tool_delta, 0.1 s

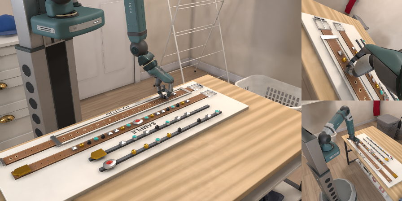R 62 626 1218, 1 100 -1, 90 -1 -44, 4, tips 16 33 124, 16 59 126, 6 44 69. Base. Camera 1382, 0 47 88, 100 0 0

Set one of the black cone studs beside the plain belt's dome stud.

R500500501500500500501t500499500i500501500m500500501
